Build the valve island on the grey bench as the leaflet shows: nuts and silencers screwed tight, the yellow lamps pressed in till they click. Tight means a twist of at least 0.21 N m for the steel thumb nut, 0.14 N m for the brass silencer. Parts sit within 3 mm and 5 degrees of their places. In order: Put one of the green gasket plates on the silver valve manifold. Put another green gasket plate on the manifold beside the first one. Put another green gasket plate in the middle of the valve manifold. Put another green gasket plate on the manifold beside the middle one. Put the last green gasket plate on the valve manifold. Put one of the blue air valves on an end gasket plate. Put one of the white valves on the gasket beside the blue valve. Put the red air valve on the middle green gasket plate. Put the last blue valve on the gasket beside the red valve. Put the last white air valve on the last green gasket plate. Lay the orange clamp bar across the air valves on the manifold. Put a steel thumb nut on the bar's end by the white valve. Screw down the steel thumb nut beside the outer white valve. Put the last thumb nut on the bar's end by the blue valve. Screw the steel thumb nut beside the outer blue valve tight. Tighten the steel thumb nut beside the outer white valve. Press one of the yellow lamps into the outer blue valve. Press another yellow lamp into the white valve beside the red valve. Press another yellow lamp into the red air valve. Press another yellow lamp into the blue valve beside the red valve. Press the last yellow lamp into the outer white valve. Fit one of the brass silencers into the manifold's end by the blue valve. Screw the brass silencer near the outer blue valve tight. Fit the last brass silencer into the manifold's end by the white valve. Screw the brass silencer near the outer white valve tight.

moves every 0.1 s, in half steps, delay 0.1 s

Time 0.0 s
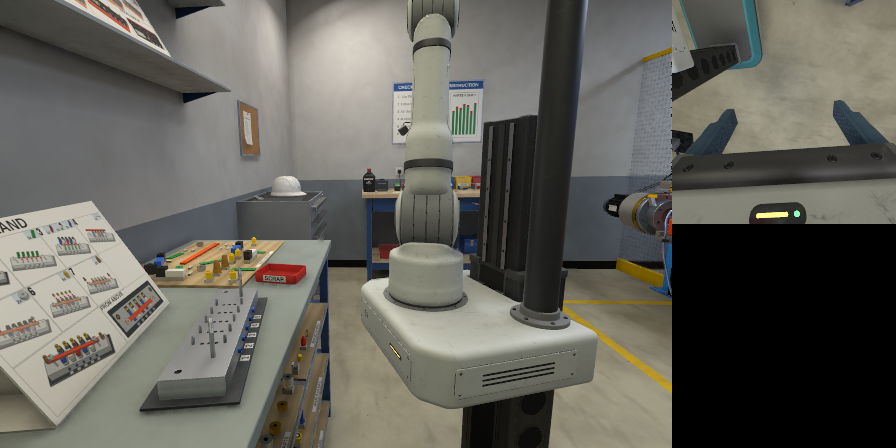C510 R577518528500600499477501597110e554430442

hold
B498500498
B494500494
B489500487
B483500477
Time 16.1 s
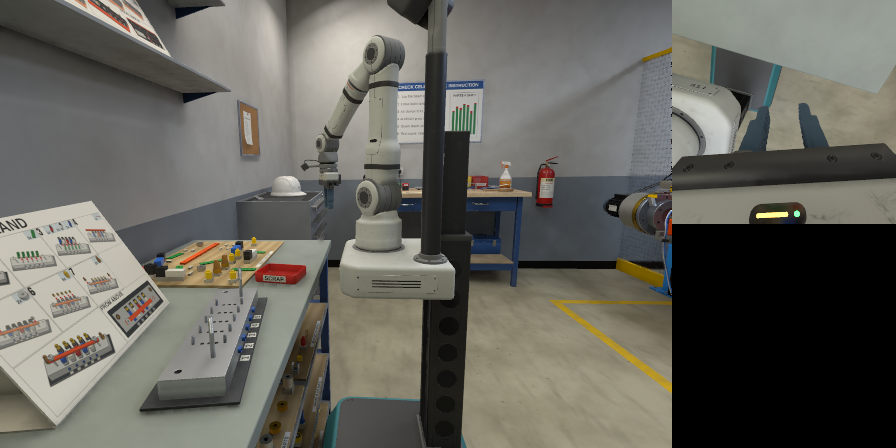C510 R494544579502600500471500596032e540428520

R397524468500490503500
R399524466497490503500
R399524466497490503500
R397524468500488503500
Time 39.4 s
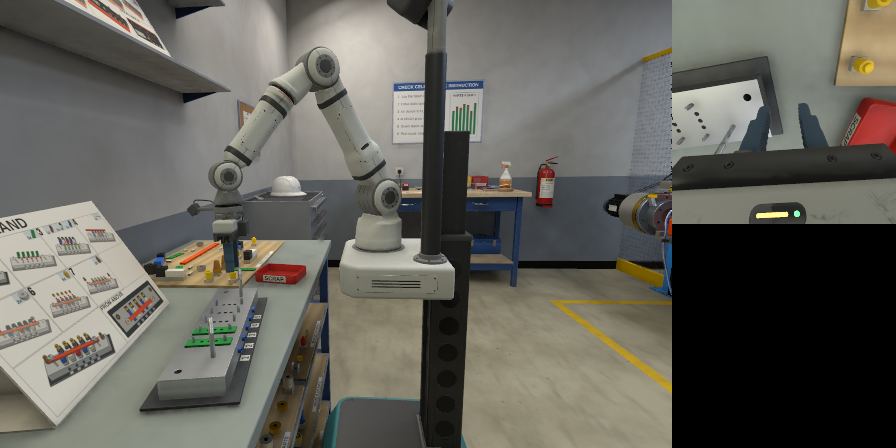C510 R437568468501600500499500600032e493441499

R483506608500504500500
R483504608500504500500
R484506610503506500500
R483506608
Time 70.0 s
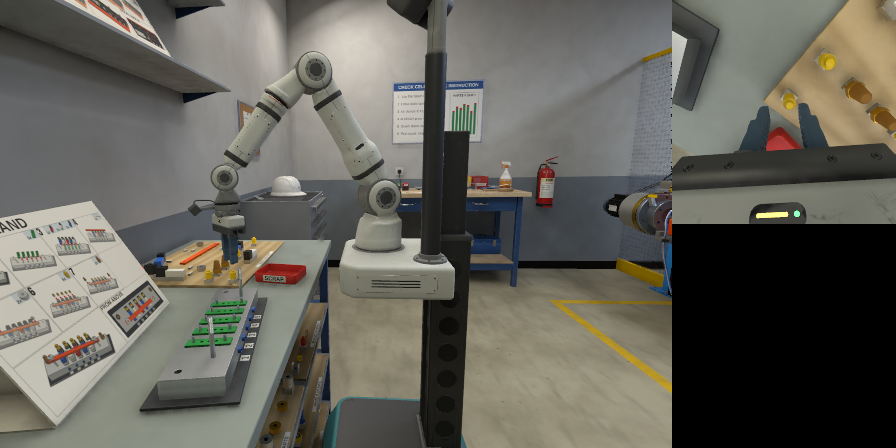C510 R429569492501600500432501573032e489441509

R476500603501466502500
R476500603501466502500
R476500603503466500500
R476500606503466500500
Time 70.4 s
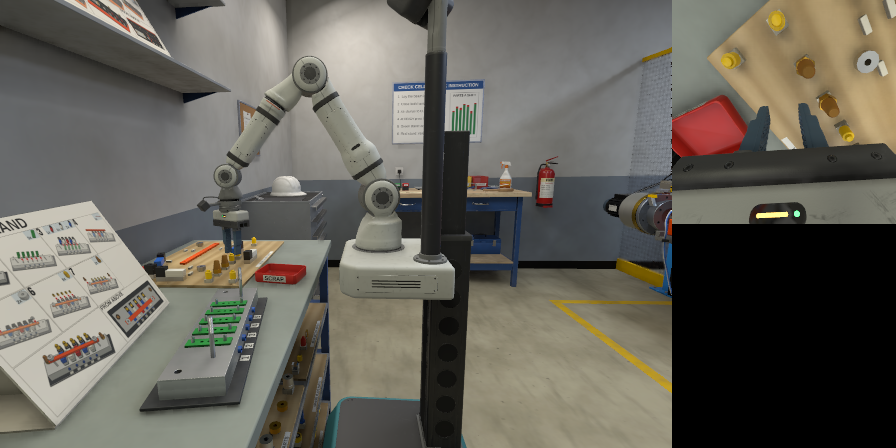C510 R424569515500600499416501554032e487441519

R475500605501466502500
R476500603500468500500
R476500603502468499500
R476500603503466500500
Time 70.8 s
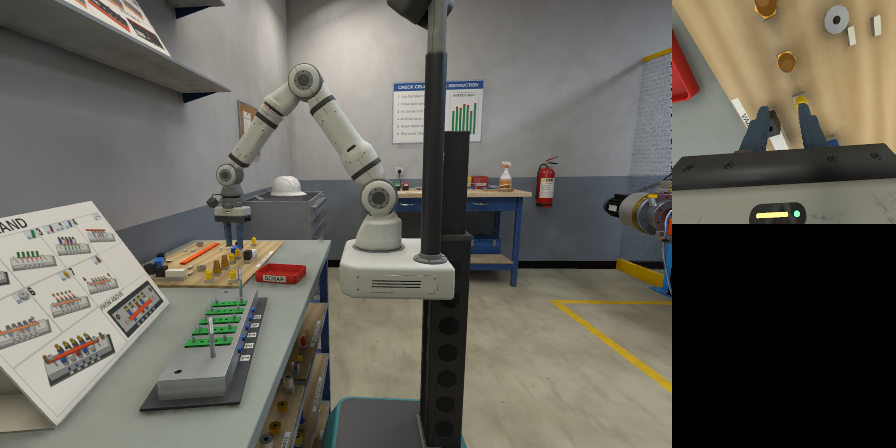C510 R418569538501600499405501531032e484443530

R478500605501466502500
R478500602501468502500
R478500594501470502500
R481500575500474500500
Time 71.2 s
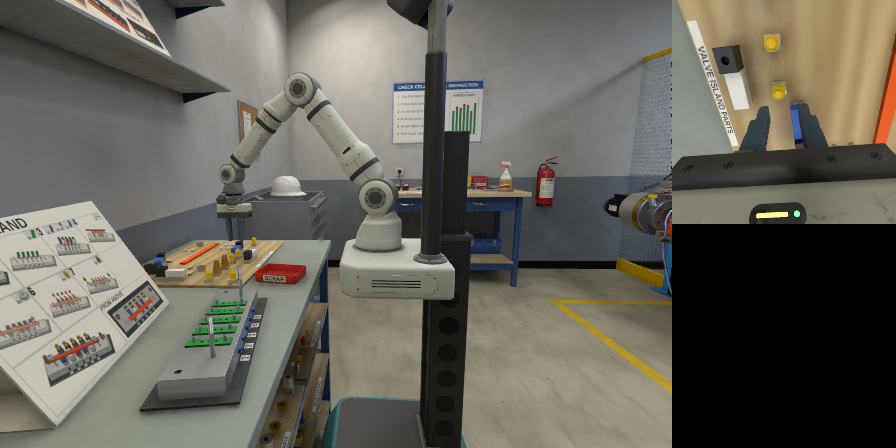C510 R413569560501600499400501507032e480447540

R488500553500482500500
R494500532501490502500
hold
hold
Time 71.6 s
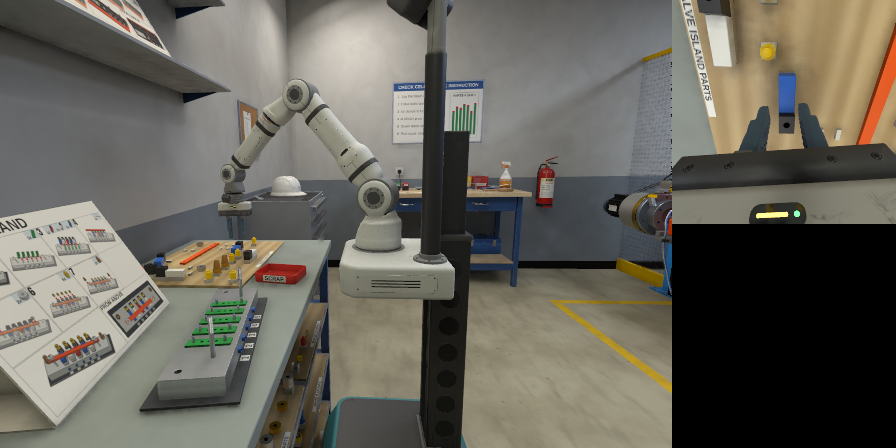C510 R411569570500600499400500495032e478450546

hold
R495518504502510499500
R494536508502520499500
R495546507500516500500
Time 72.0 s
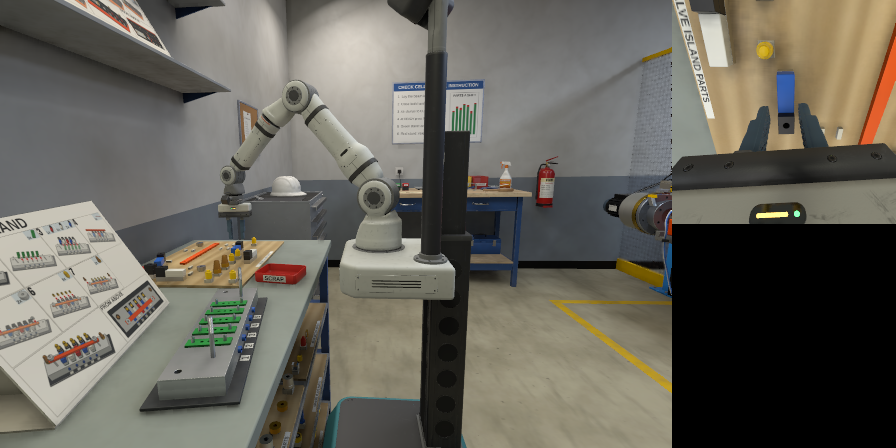C510 R410572571501600500400501500032e477451547

R498546501
R500536500
R500524500
R500510500
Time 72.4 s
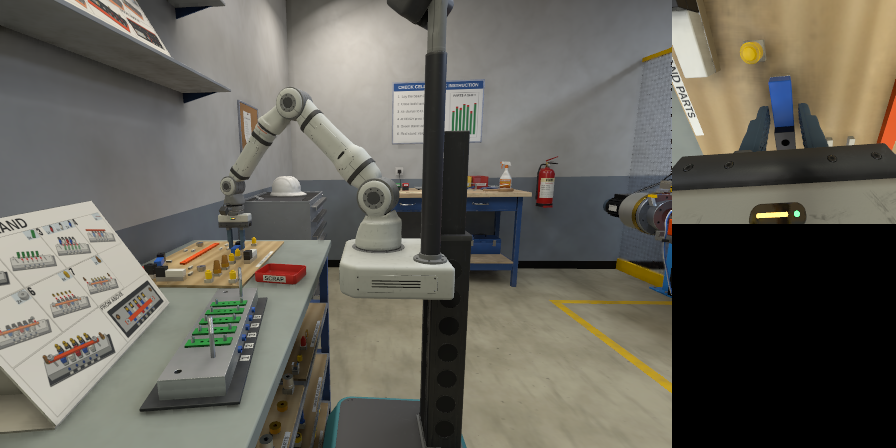C510 R410581571501600500400501505032e472456549

hold
R500500500
R500500500500500500477
hold
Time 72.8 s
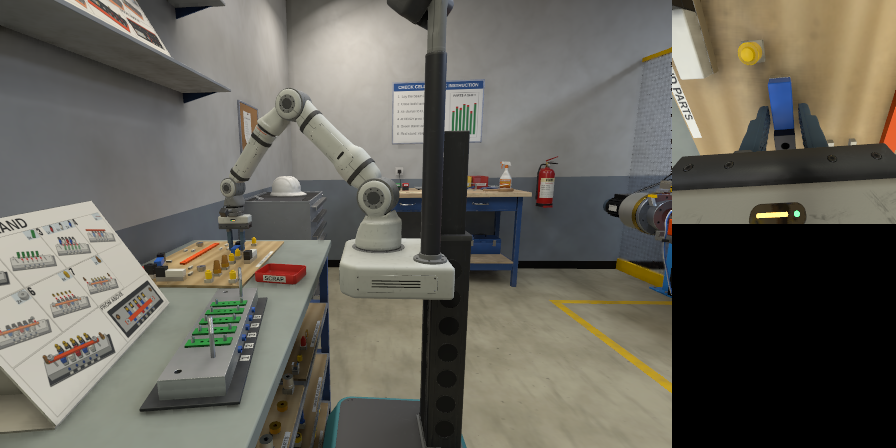C510 R410582571500600500400500505032e472456549

hold
hold
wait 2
R500494500
R500486500
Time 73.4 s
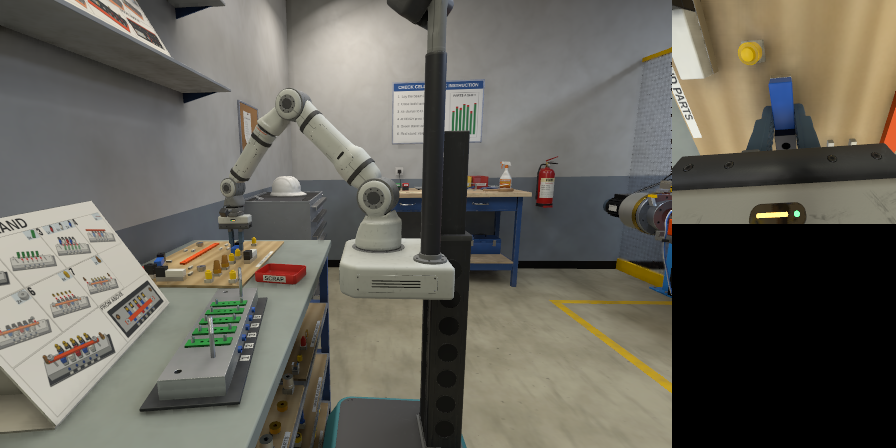C510 R410582571501600500400501505022e472456549

R500474500
R500464500
R500462500
R500466500
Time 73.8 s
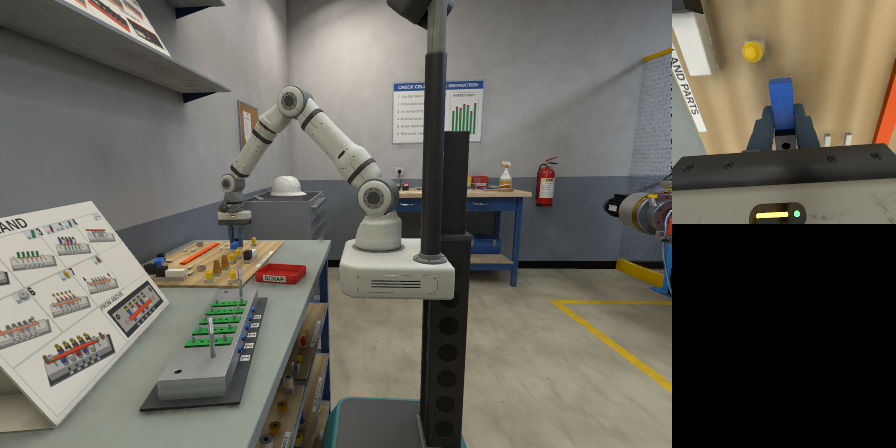C510 R410577571500600500400500505022e474454548

R501476502
R500488500
R502496499
hold
